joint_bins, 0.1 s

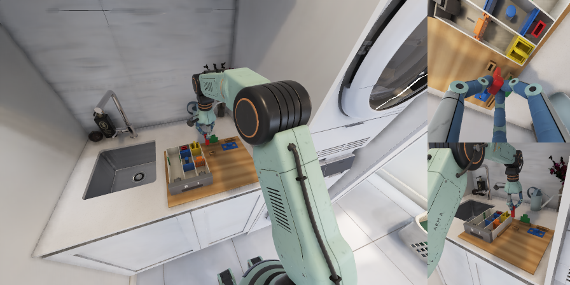R joints -5 30 69 -1 72 6, 576 50 151, 0 -1 -100, 100 -1 0, 10, tips 0 -18 147, 6 7 143, -8 7 143. Torso joints 274. Base. Head -18 43. Camera 51 184 609, 69 -22 -69, -31 -95 0

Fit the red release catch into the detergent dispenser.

121 135 113 127 137 132 1 128 128 128 128 128 128 128 128 128 128 128 128 128 128 128
